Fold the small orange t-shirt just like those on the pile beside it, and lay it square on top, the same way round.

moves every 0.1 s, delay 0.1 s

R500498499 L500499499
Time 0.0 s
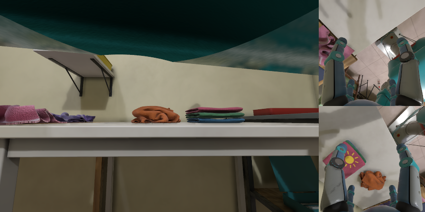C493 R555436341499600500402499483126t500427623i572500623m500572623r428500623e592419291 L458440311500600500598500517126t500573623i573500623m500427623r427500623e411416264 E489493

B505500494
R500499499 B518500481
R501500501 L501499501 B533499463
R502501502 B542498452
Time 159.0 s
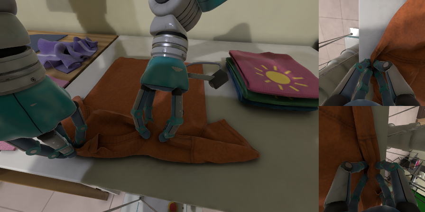C549 R501550280484576438418454465029t500478623i519500623m500521623r481500623e566470292 L464552271499598483435512575000t500508624i507500626m500495627r491500626e422450313 E509549

Rt500504500i495500500m500495500r505500500
Rt500504500i495500500m500495500r506500500
Rt500505500i495500500m500494500r505500500
Rt500505500i494500500m500494500r506500500
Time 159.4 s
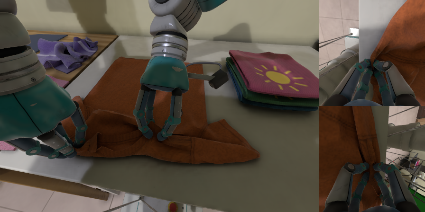C549 R501550280484576438418454465019t500483623i513500623m500515623r487500624e566470292 L464552271499598483435512575000t500508624i507500626m500495627r491500626e422450313 E509549

Rt500505500i494500499m500494499r506500499
Rt500505500i494500499m500494499r506500499
Rt500505500i494500499m500493499r507500499 Lr536500469
Rt500505500i494500500r508500500
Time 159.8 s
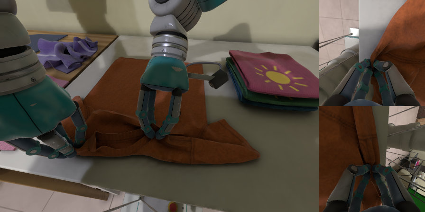C549 R501550280484576438418454465009t500488623i508500624m500511624r491500624e566470292 L464552271499598483435512575000t500508624i507500626m500495627r491500626e422450313 E509549

Rt500506500i492500502m500492499r509500501
Rt500502499i491500500m500489500r504500497
Ri490500498m500488499
Rt500509495i485500493m500483493r515500493
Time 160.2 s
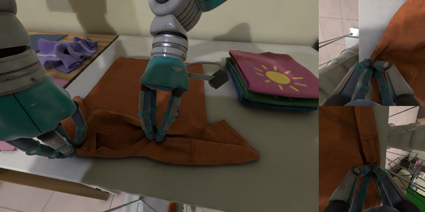C549 R501550280484576438418454465008t500490625i508500628m500511627r491500628e566470291 L464552271499598483435512575000t500508624i508500626m500495627r491500626e422450313 E509549

Rt500518490i473500483m500474480r530500485
Rt500525484i463500471m500465468r540500474
Rt500526483i460500468m500463466r542500469
Rr541500468
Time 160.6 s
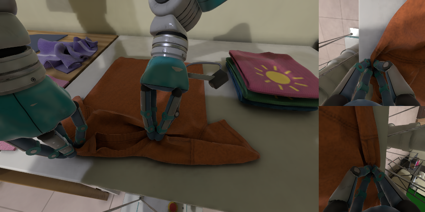C549 R501550280484576438418454465003t500492624i506500628m500508627r493500628e566470291 L464552271499598483435512575000t500508624i507500626m500495627r491500626e422450313 E509549

Rm500464468
hold
hold
hold
hold
hold
L500499500
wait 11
R500495497501500500500 L500498499e498502500
R501492495502500500500 L500496498e494503500
R502490494503500500500 L500495497e492504500
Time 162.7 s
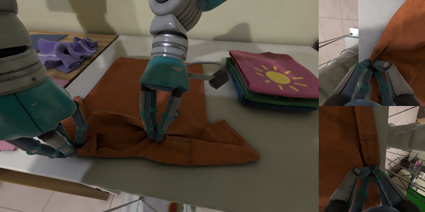C549 R501550280484577438418455465002t500493624i507500628m500508626r493500628e566469292 L464552271499598483435512575000t500508624i507500626m500495627r491500626e422450313 E509549

R502490494503500500500 L500496498e492504500
R502490493504500500500 L500496498e494506499
R503490492504500499500 L501495498e494506499
R503490491504500499500 L500495497e494506499
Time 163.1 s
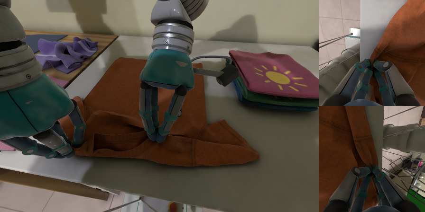C549 R502546278484580442418457463002t500493623i507500628m500508626r493500628e568463292 L464550271499598483435512575000t500508624i507500626m500495627r491500626e419452312 E509549

R503491490504500500500 L500496497e494504500
R504494489504500500500 L500497498e497502500
R504495489504501499500 L501497498e500501500
R505497488505501499500 L501498497499500500500
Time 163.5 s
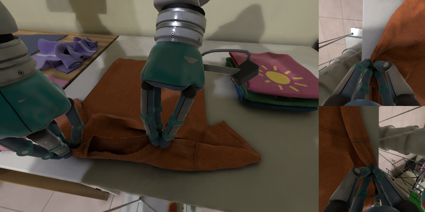C549 R504543274485583447417460461002t500493623i507500628m500508626r493500628e569456291 L464549270499598483435512575000t500508624i507500626m500495627r491500626e417454312 E509549

R505498487506500500500 L500499497498500499500
R506499485506500500500 L499499498498500499500
R506500485506500499500 L499499498497500499500
R506502485506500499500 L500499497497500499500
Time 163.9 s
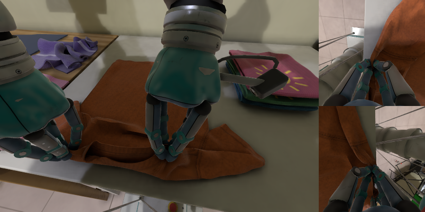C549 R506543268485588454417464458002t500493623i507500628m500508626r493500628e569449290 L465549269500598481435515575000t500508624i507500626m500495627r491500626e416454312 E509549

R506503485506500500500 L499499497498500499500
R506504487505501500500 L499499498498500499500
R505504489505501499500 L499500497498500499500
R504505490504500499500 L499502497
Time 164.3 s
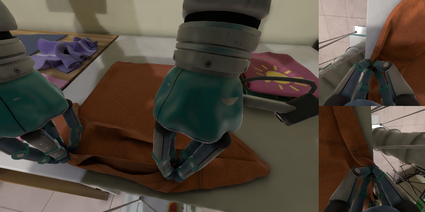C549 R508545263485591462416468456002t500493623i507500628m500508626r493500628e564442289 L465549268501597477435519574000t500508624i507500626m500495627r491500626e414454312 E509549

R504506491 L499503497
R504507492502500499500 L499504498
R504508493 L499505498
R503507493502500499500e491500499 L498505497
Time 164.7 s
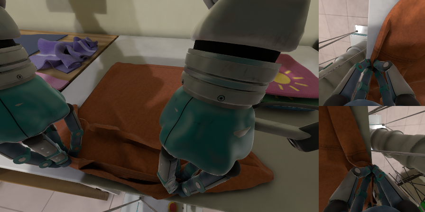C549 R509548259485593467416471455001t500493623i507500628m500508626r493500628e557439287 L465550267502597476435520574000t500508624i507500626m500495627r491500626e414456312 E509549

R504506494 L498504498
R503504496 L499502499
hold
hold
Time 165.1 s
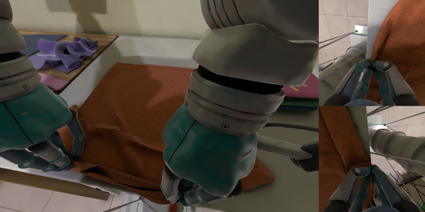C549 R510551257486594469415472455001t500493623i507500628m500508626r493500628e554440287 L465552266502597475435520574000t500508624i507500626m500495627r491500626e414458312 E509549

L498499500
E500502
E500513
E500529
E500537
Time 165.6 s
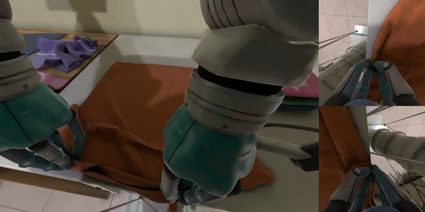C549 R510551258486594469415472455001t500493623i507500628m500508626r493500628e554440287 L465552267502597475435520574000t500508624i507500626m500495627r491500626e414458313 E509549

E500530
hold
hold
hold
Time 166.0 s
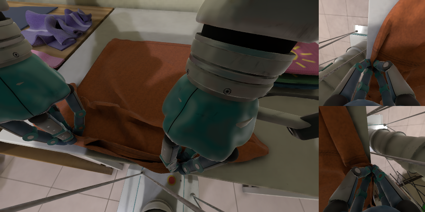C557 R510548259486594469415472455001t500493623i507500628m500508626r493500628e554437288 L465550268502597476435520574000t500508624i507500626m500495627r491500626e414456314 E509557

hold
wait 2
R501499499
R499500500
R498500500
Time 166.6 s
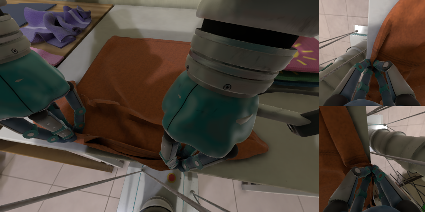C557 R510548259486594469415472455001t500493623i507500628m500508626r493500628e554437289 L465550268502597476435520574000t500508624i507500626m500495627r491500626e414456314 E509557

R497500499
R497499499
R497499500e502504502
R499499500500499500500e503504502
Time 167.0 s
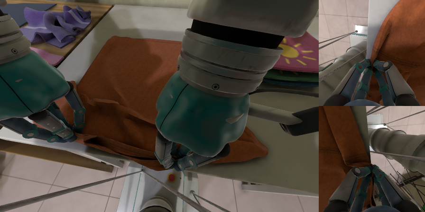C557 R508548260486594469415472455001t500493623i507500628m500508626r493500628e553438289 L465550268502597476435520574000t500508624i507500626m500495627r491500626e414456314 E509557

Re502503501
hold
R500499499
hold
R501499500 L499499500
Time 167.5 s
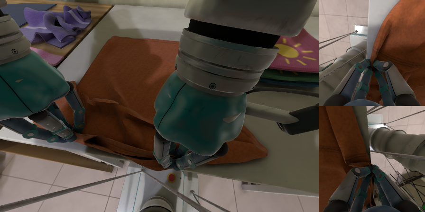C557 R508548260486594469416472454001t500493623i507500628m500508626r493500628e554439289 L465550268502597476435520574000t500508624i507500626m500495627r491500626e414456314 E509557

R501500502 L499499503 B498500500
R501500505 L500499506 B494500500
R502499508 L500499508 B491500500
R502499510 L501498510 B490500500
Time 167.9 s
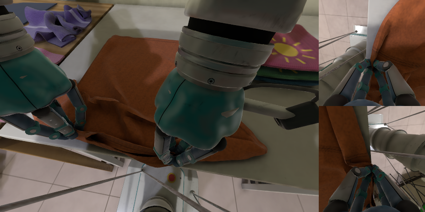C557 R508548261486594469416472454001t500493623i507500628m500508626r493500628e555439290 L465550270502597475435520574000t500508624i507500626m500495627r491500626e414455314 E509557

R503499512 L501498513e501493499 B488500500
R503499513 L501499514e502494499 B486500500
R502499512 L501499512e499494500 B486500500
R502499512 L501499512 B487500500
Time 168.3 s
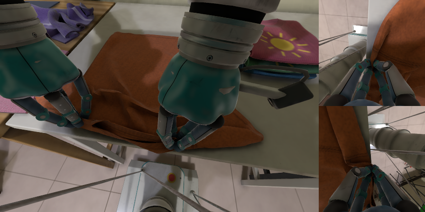C557 R509548267486594469416472454001t500493623i507500628m500508626r493500628e560441291 L466550276502597476435520574000t500508624i507500626m500495627r491500626e414453315 E509557

R502500512 L501499512 B488500500
R502500509 L501500510 B490500500
R502499506 L500499506 B493500500
R501499503 L499499504
